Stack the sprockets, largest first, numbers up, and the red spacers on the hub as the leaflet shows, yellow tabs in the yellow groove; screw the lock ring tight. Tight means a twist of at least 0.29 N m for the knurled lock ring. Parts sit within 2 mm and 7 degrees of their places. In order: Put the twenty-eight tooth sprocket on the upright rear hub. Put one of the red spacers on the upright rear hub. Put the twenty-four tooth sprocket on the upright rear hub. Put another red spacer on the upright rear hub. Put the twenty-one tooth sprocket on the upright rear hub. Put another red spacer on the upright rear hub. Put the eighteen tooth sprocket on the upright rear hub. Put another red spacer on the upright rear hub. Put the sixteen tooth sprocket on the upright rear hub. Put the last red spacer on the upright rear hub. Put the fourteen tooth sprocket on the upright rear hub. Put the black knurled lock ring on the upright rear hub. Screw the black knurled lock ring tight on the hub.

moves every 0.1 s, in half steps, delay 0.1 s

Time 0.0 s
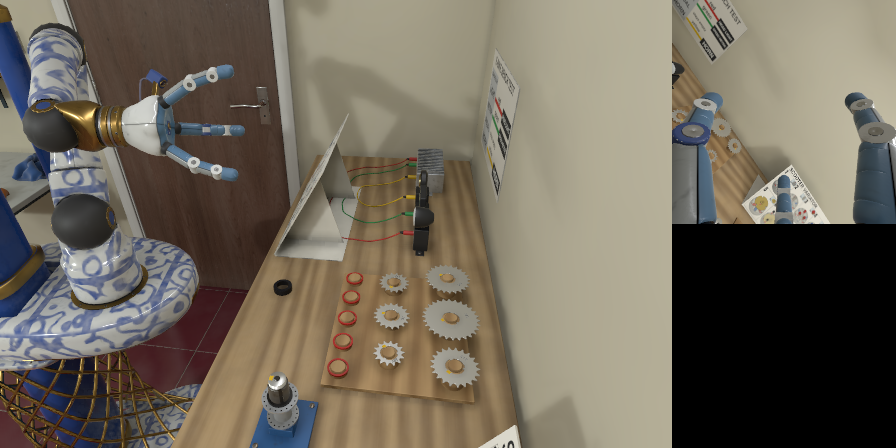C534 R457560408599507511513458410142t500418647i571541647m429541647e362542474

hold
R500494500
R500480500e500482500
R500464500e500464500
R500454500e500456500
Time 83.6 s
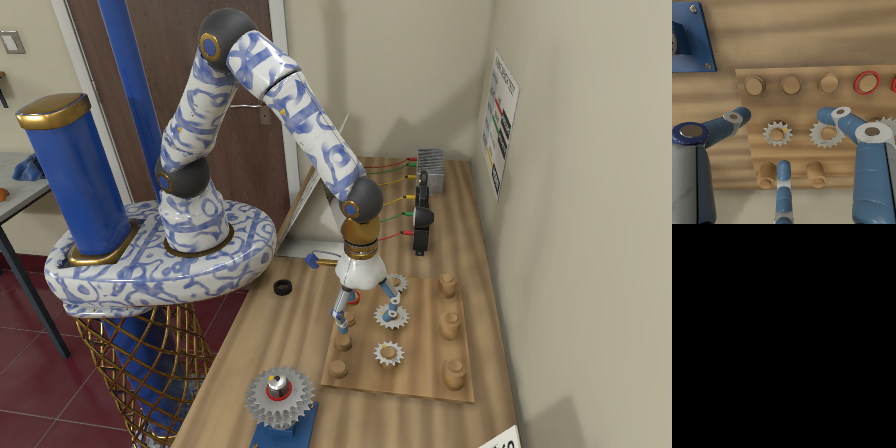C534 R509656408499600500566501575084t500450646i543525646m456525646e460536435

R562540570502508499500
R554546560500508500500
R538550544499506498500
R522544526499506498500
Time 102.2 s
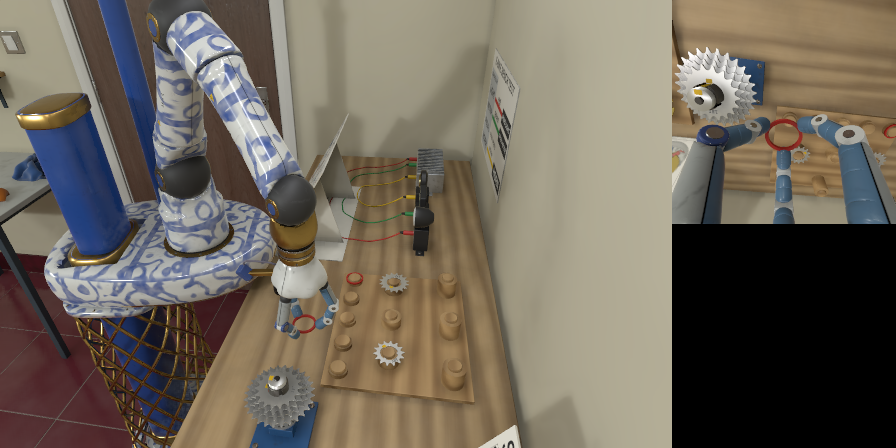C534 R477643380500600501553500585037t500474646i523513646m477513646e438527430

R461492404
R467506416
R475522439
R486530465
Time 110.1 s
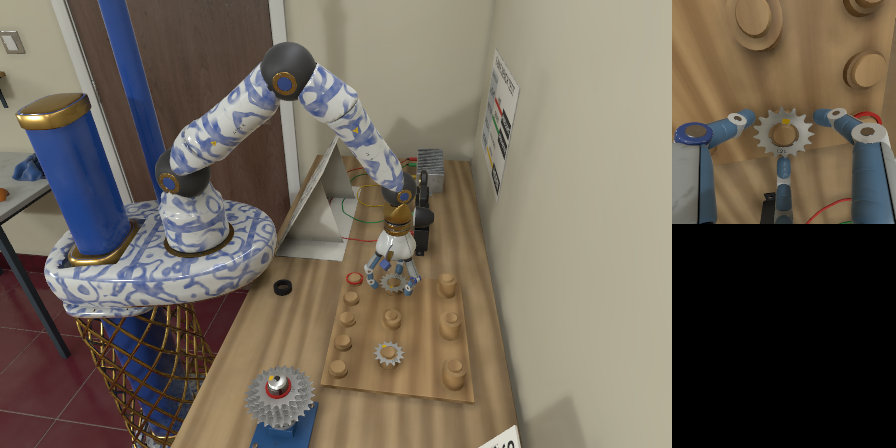C534 R527675451499600500437500577067t500459646i536521647m464521646e477549443

Rt500500501i499500500m501500500
Rt500502499i496498499m503498499
Rt500507499i492495498m508495499
hold
Ri492496498
Rm508496498
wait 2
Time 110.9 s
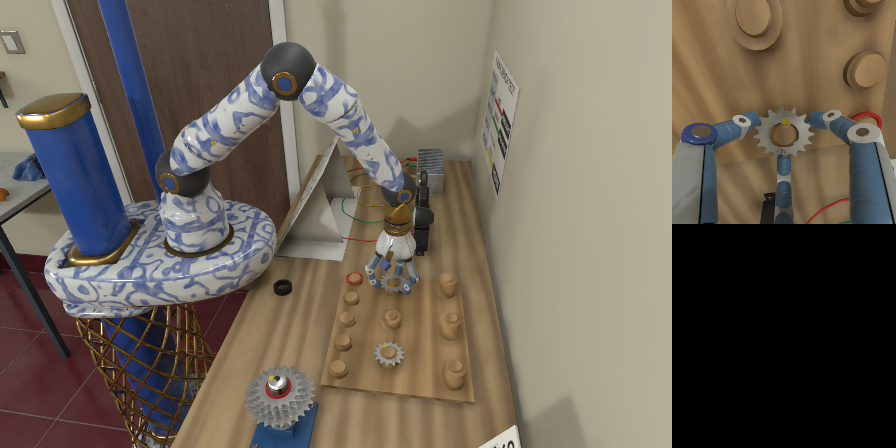C534 R527675451499600500437500577063t500460646i534520646m466520646e477549443

R500494500
R500488500
R500480500
R499472498500502500500
R497464497500508500500
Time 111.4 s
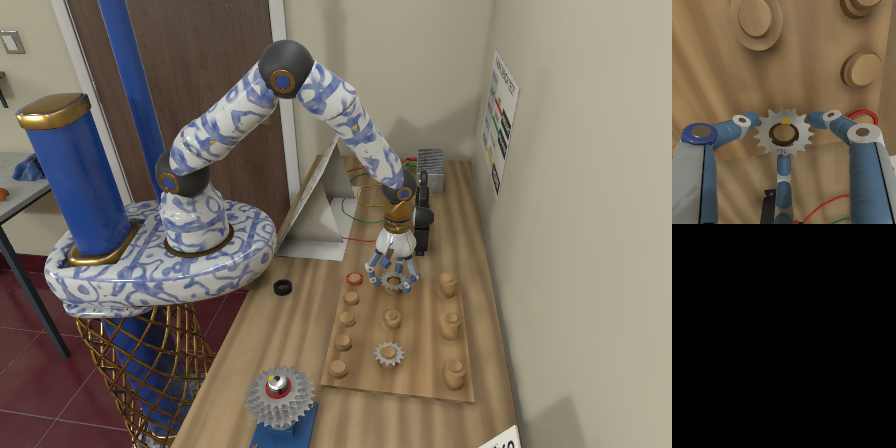C534 R527672451499600500437500577063t500460646i534520646m466520646e475547443

R494458494500516500500
R483446476500524500500e463464504
R470440455500528500500
R456450433500528500500
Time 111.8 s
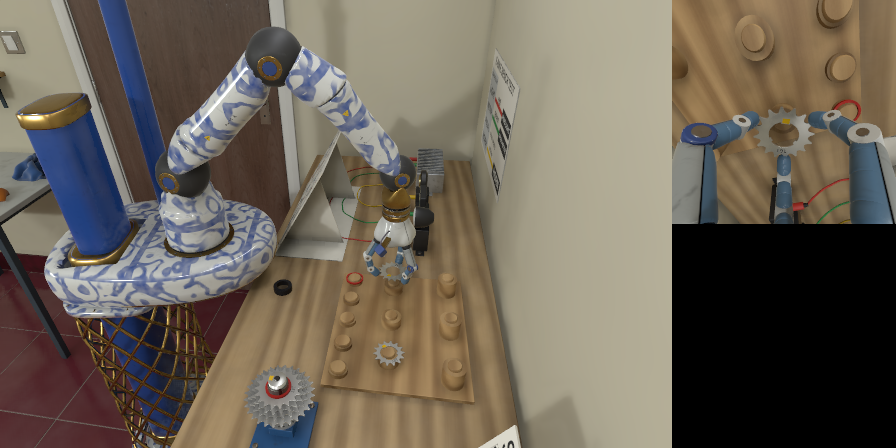C534 R524660446500600499450501587063t500460646i534520646m466520646e467539443

R447466419500530500500
R442474412501530502500
R442476412501530502500
R442478412501528502500
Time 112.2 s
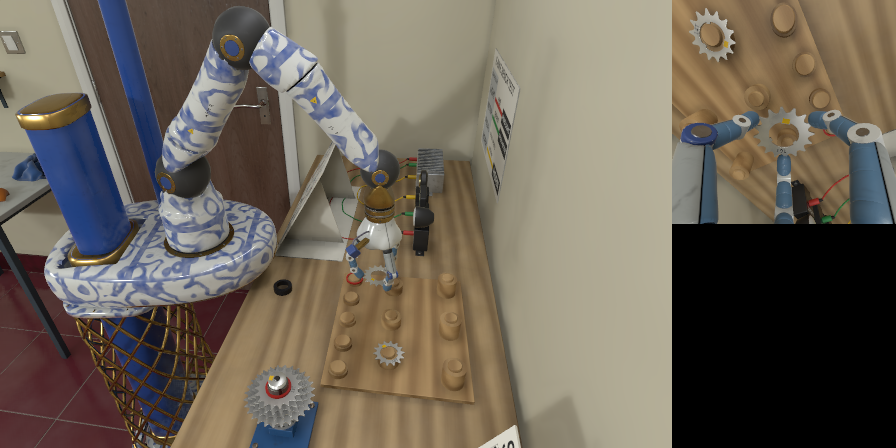C534 R513654430500600500468500595063t500460646i534520646m466520646e456533438

R442476412500528500500
R440476413500530500500
R440476413501530502500
R442476412501530502500
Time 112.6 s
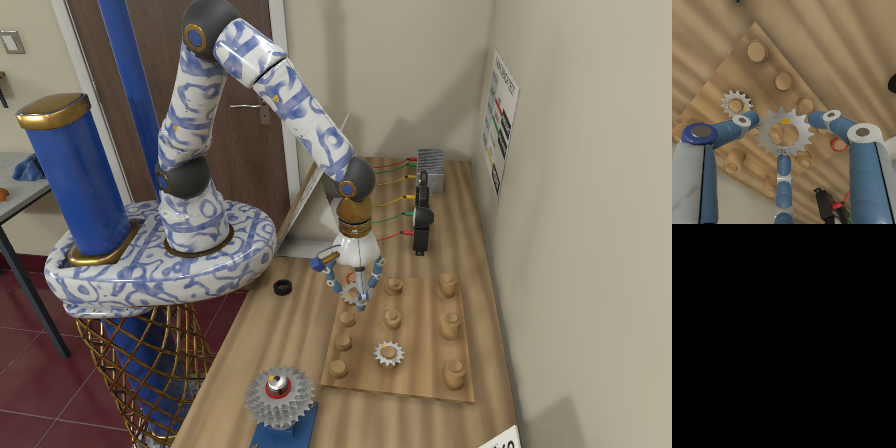C534 R501649411501600500490500599063t500460646i534520646m466520646e446529434

R442476410498530501500
R442478412498528501500
R442478412501528502500
R442482410501530502500
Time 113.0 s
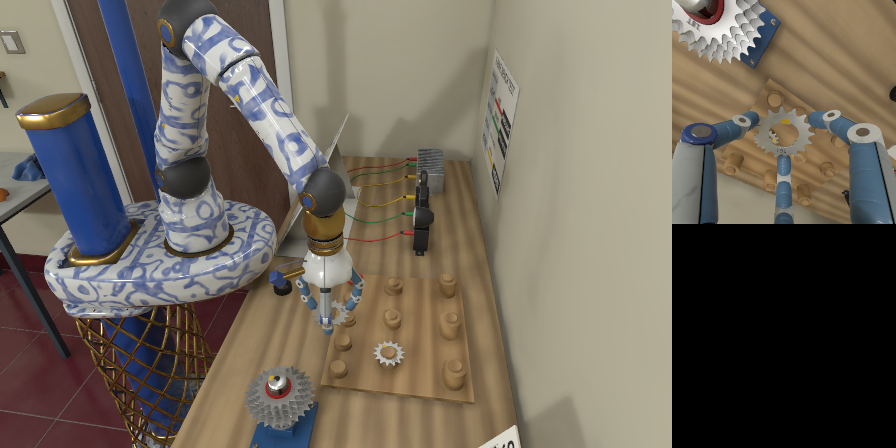C534 R487644389500600501515499599063t500460646i534520646m466520646e440528430

R440488413500530500500
R440492413498530501500
R443500414498528501500
R455516431500528500500
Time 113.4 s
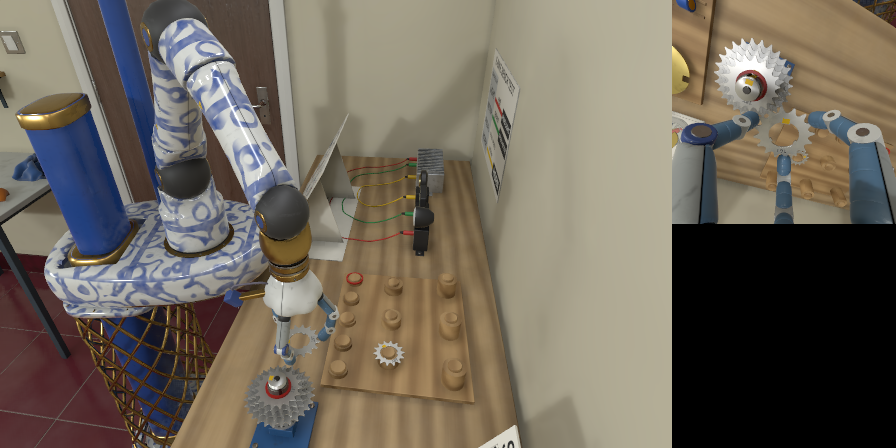C534 R474642370501600501536499593063t500460646i534520646m466520646e437530423

R469528453500528500500
R486528477498524501500
R496520493498518501500
R500510500
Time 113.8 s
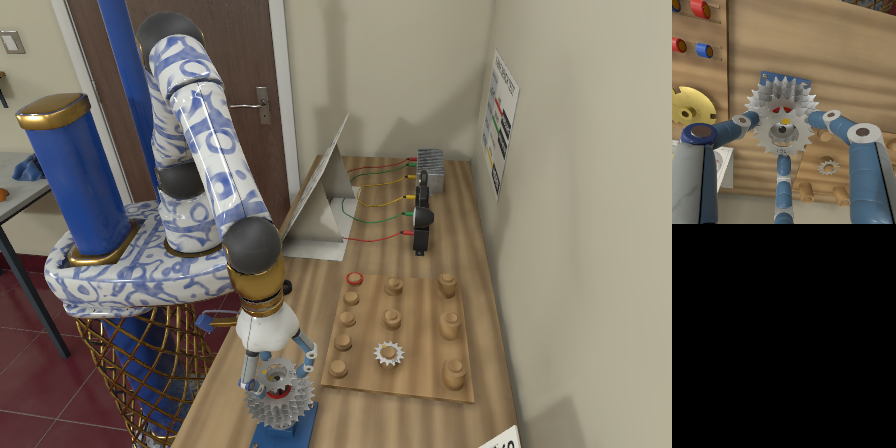C534 R470648364501600501552499585063t500460646i534520646m466520646e438533418

R501504502
hold
hold
R500502500
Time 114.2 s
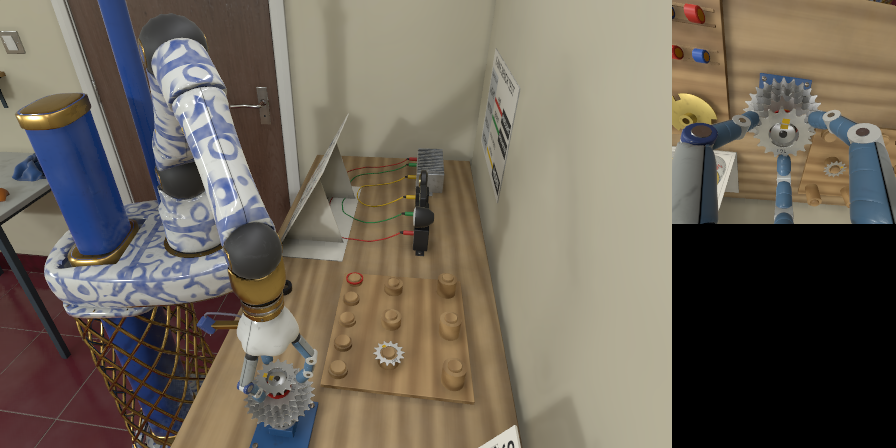C534 R470648364500600501553499585063t500460646i534520646m466520646e439534418

R500504500
R500506500
R500504500
R500504500
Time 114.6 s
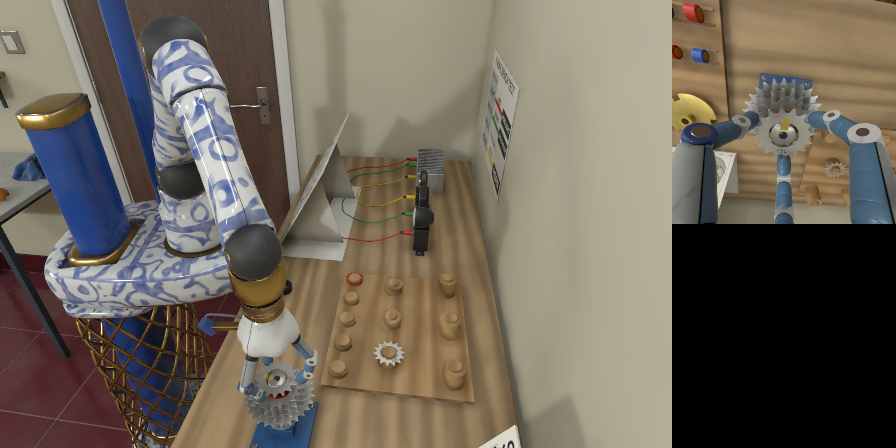C534 R470649364500600501552499585063t500460646i534520646m466520646e439534417

R500506500
hold
hold
hold
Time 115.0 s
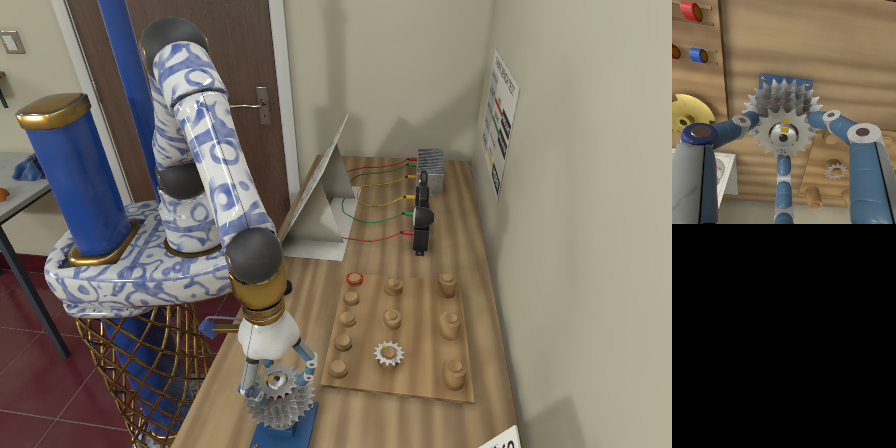C534 R470650364501600500552499585063t500460646i534520646m466520646e439534417

R500502500
hold
hold
R500500500t500506499i493495499
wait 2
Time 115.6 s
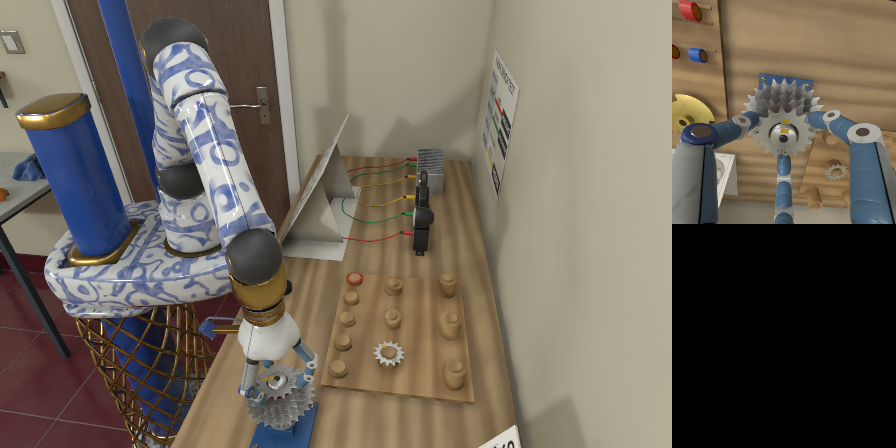C534 R470651364501600500552499585063t500460646i535519646m466520646e439534417

hold
R500500500
R502502499
hold
hold
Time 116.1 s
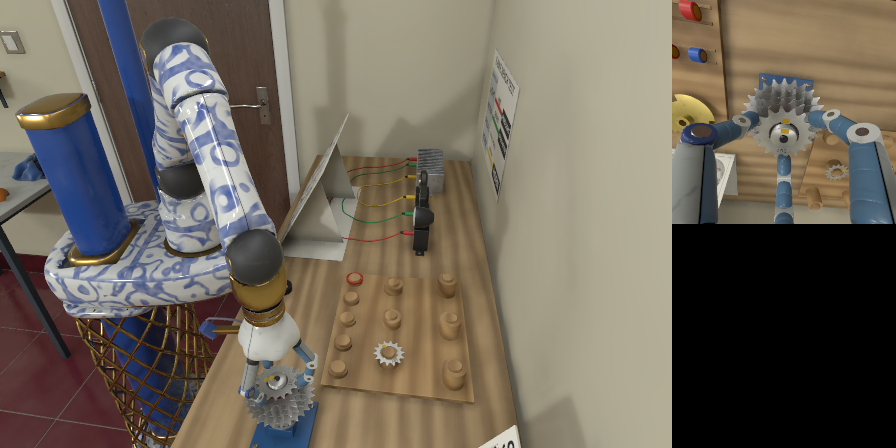C534 R470651364500600501552499585063t500460646i535519647m466520646e439535417

R500500500i492497499
R498502501
hold
R500502500
R500504500
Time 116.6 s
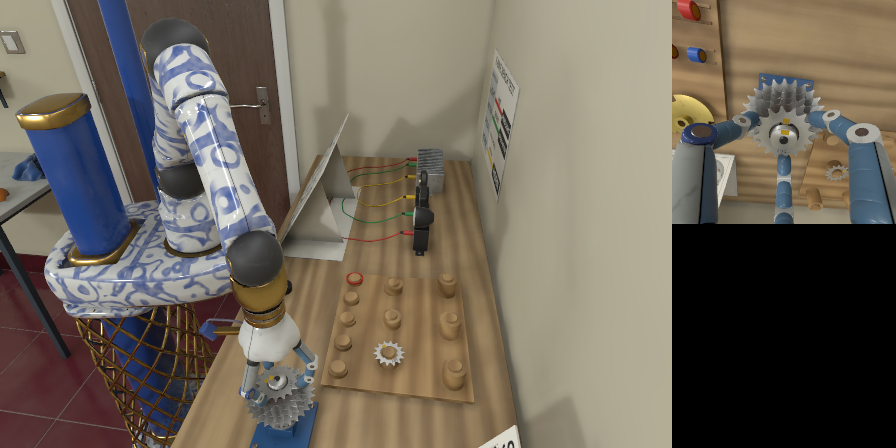C534 R470651364501600501552499585063t500460646i535520647m466520646e440535416

R500504500
R500504500
R500504500
R500504500
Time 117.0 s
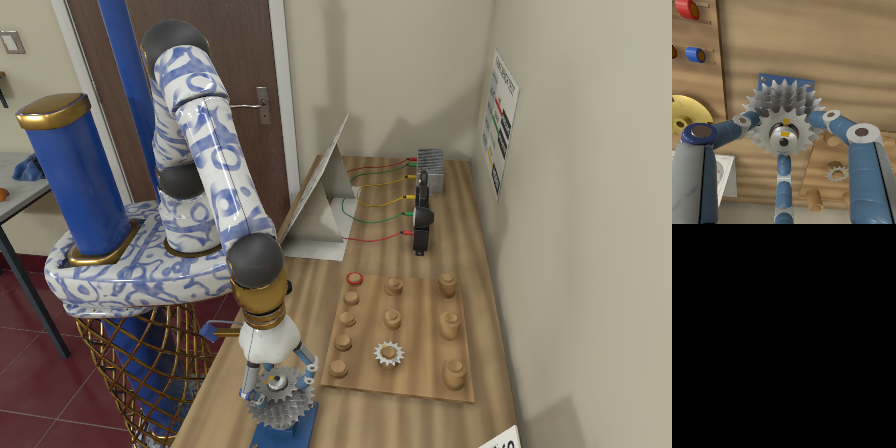C534 R470653364500600501552499585063t500460646i535520647m466520646e440535416

hold
hold
hold
hold
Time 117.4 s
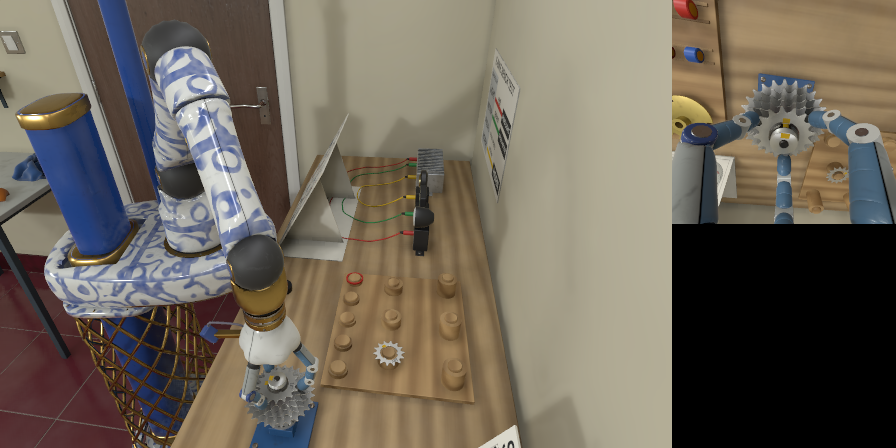C534 R470653364500600501552499585063t500460646i535520647m466520646e440535416

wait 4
Rt500504500i493497499m506497499
Rt500502500i497499500m502499500
Rt500499500i501500500m499500500
Ri501501500m499501500
Rt500498500i502501500m499501500
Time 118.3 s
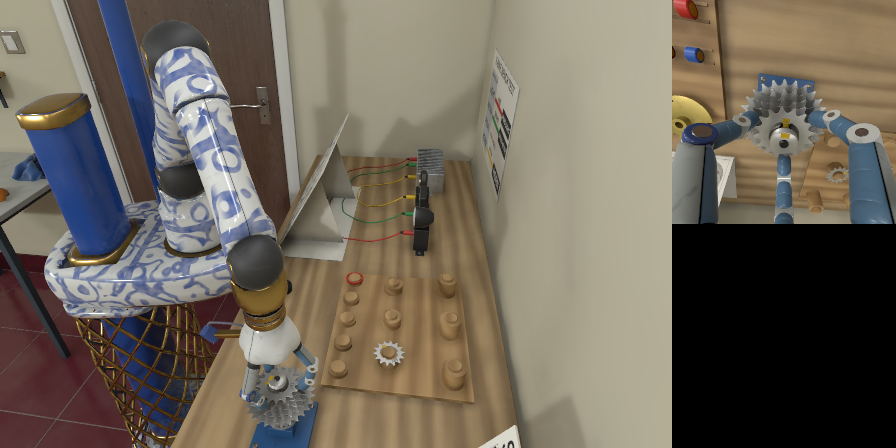C534 R470653364500600501552499585066t500459647i536520647m464521647e440535416

Rt500498500i502501500m498501500
Rt500495500i505503500m496502500
Ri504502500
hold
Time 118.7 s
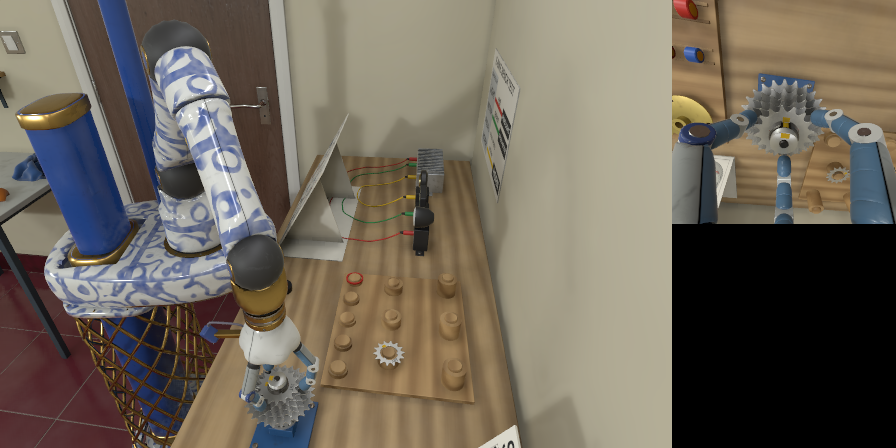C534 R470653364501600501552499585073t500455647i539522647m462522647e440535416

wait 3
Rm499500500
R500496500
R500490500
R500478500
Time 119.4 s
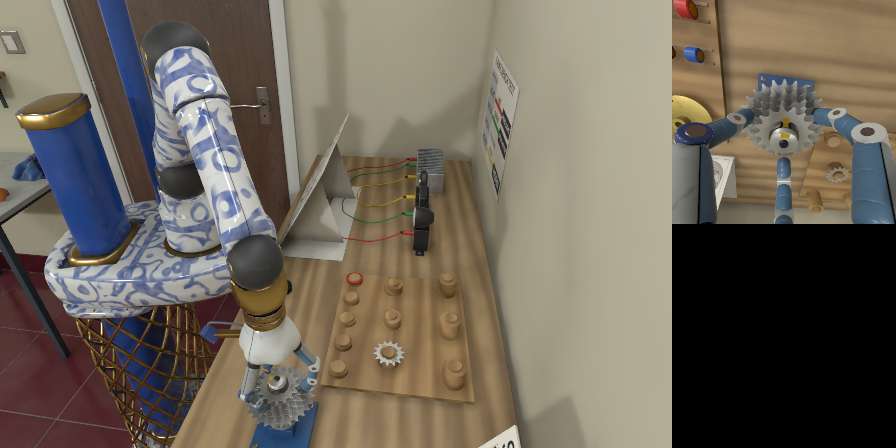C534 R470652364500600501552499585076t500454647i540523647m460523646e440535416

R500468500
R501466502
R500470500
R500482500
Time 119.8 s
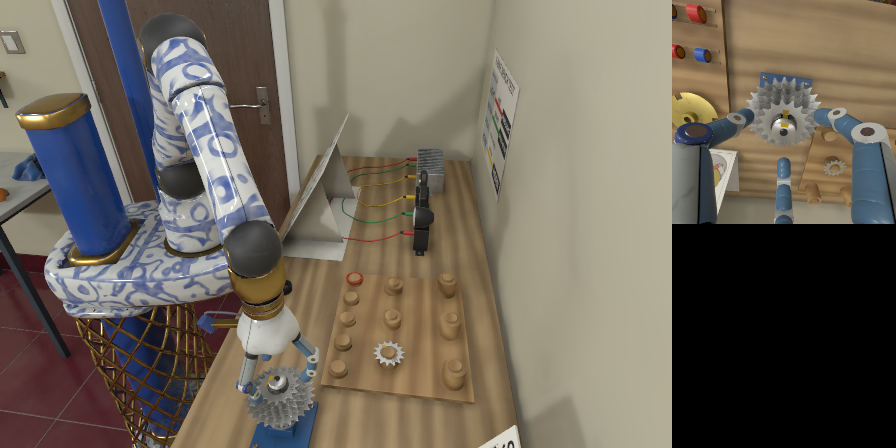C534 R470645364501600500552499585076t500454647i540523647m460523646e438532419

hold
hold
hold
R505498515t500505500i495498500m504498500
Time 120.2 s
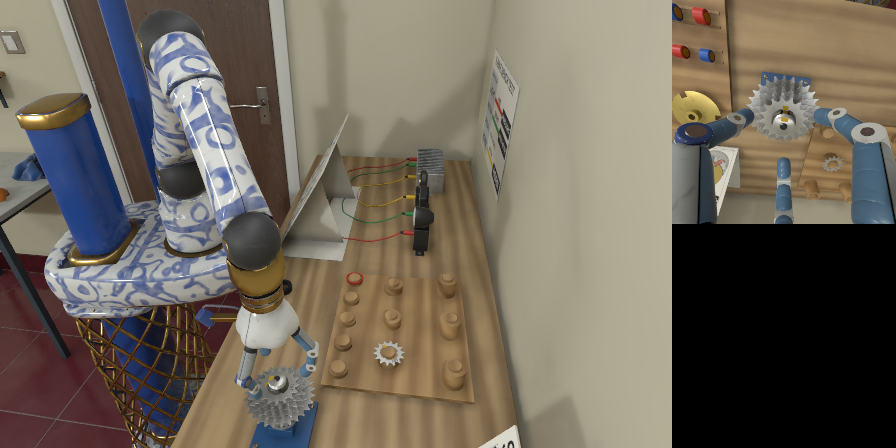C534 R470645364501600500553499585076t500454647i540523647m460523646e438532420

R511498532t500511500i491495500m509495500
R521496554t500503499i496498499m504498499
R527496571t500511497i486492496m514492496
R532500586t500504500i497498500m503499500
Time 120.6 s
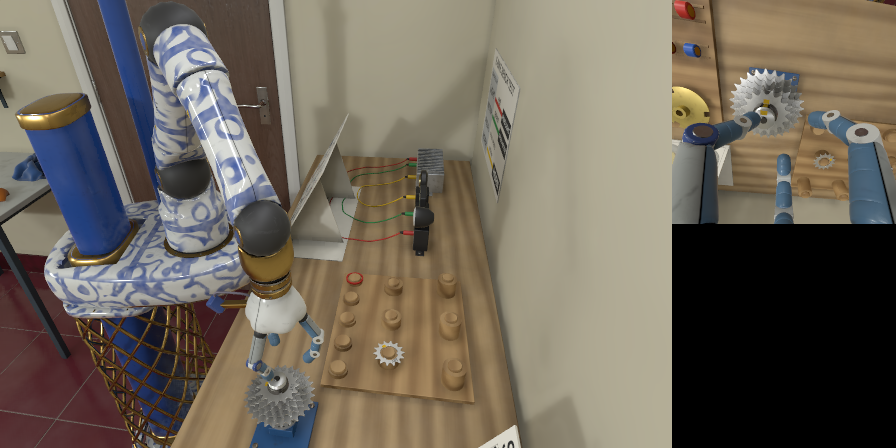C534 R474644375501600500552500585059t500462646i532519646m468518645e438529426

R534504592i498498501m502499501
R534510594t500502501i496498500m503498501
R534516594t500512496i484491494m516491495
R534520594t500500501i501501500m500500501
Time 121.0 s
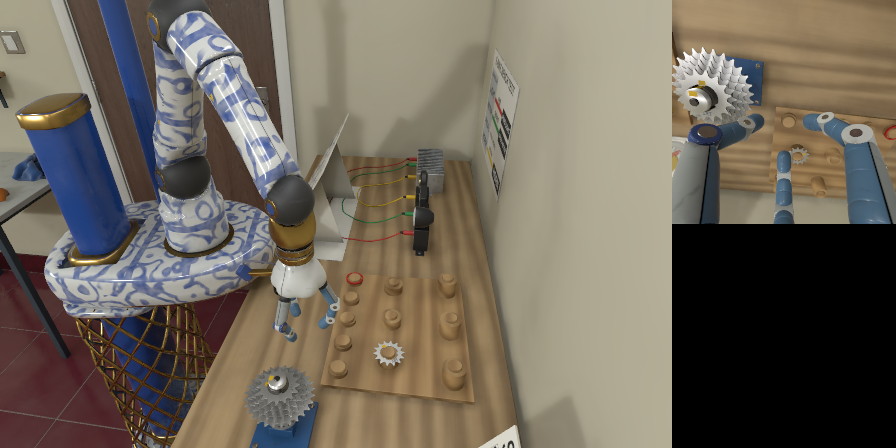C534 R482647397500600500553500585035t500472644i521512643m479512644e439526434

R534522594t500496501
R534522592t500494502i509505503
R534524592
R534524594
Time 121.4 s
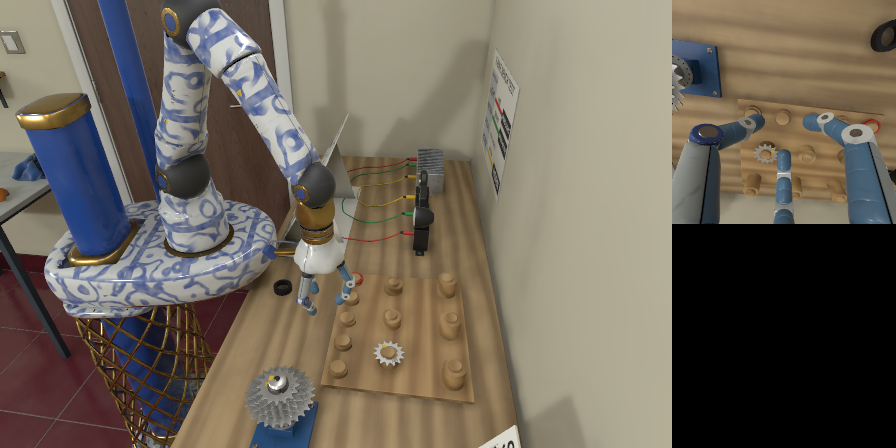C534 R489651415500600500552500585051t500466647i529517646m472517647e443526440

R532524595
R534522592500500500500
R534522592
R534524594
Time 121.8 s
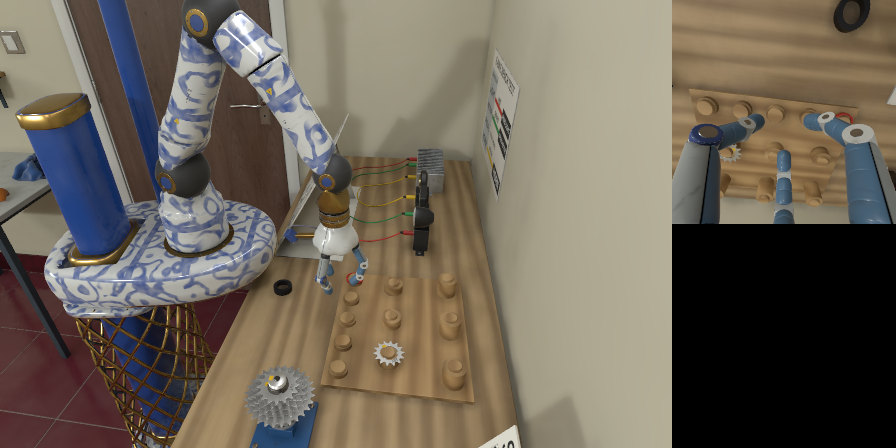C534 R496656435500600499553501585051t500466647i529517646m471517647e449528447

R532526593
R531534589
R530544581
R523552560
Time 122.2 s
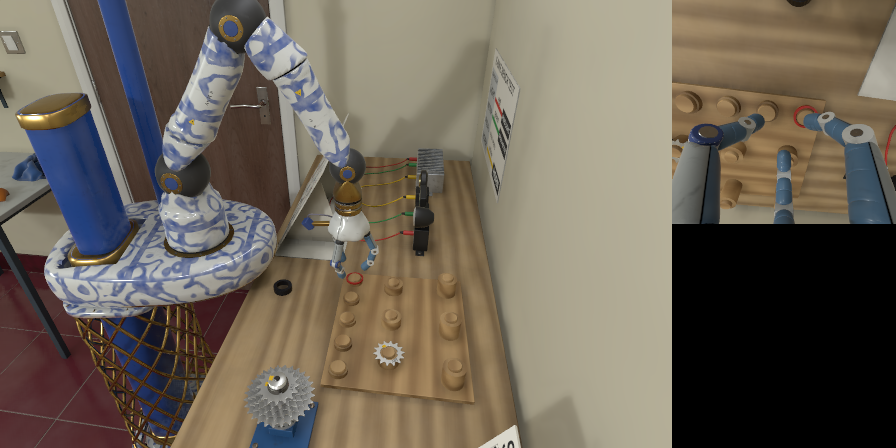C534 R503665456500600499553501585051t500466647i529517646m471517647e459532454

R512552536
R505538515502500499500
R502524506
R501510502
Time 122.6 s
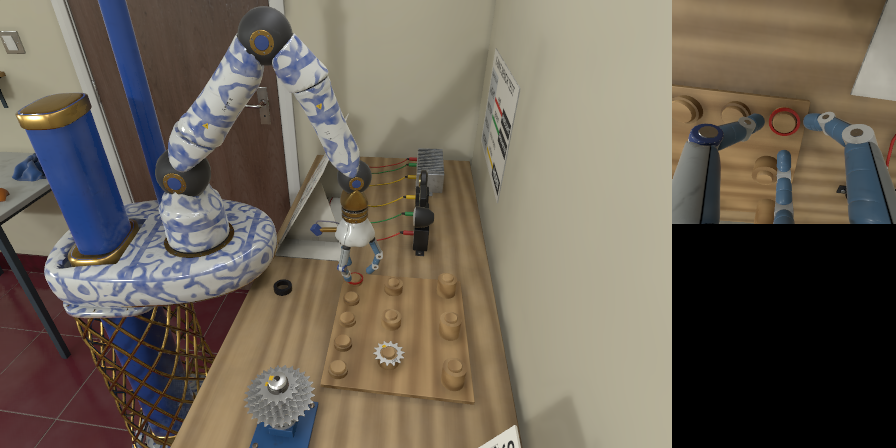C534 R504673459500600500553500585051t500466647i529517646m471517647e467538456

R500502500
hold
hold
R497508499
R496516499
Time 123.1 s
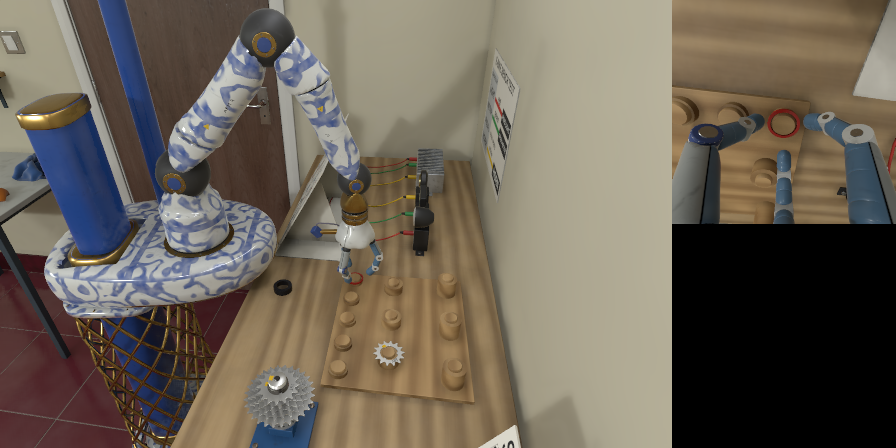C534 R504673459500600500553500585051t500466647i529517646m471517647e468538456

R497520499
R497518499
R500514500
R500510500
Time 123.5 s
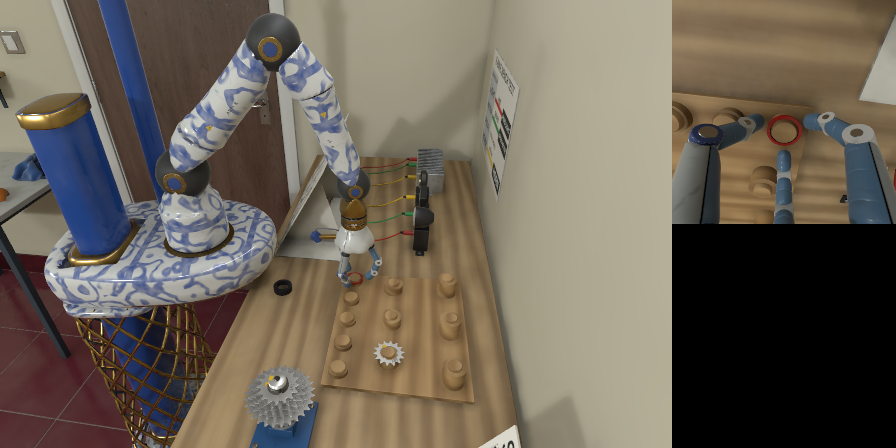C534 R504677459500600500553500585051t500466647i529517646m471517647e470540456

hold
hold
hold
Rt500505500i496498500m505497500
hold
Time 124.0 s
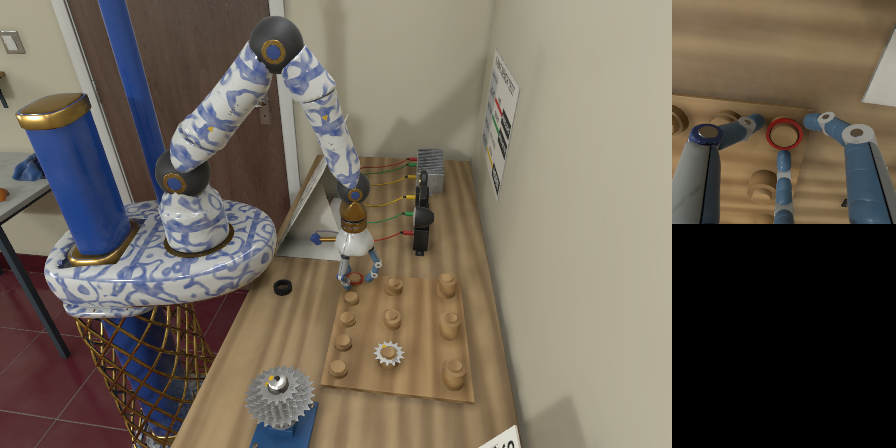C534 R504678459500600500553500585050t500467647i529517646m472516647e471541456

Rt500505500i496498500m505497500
Rt500504500i496498500m503498500
Rt500503499i497498499m504498498
Rt500509497i489493496m512493495
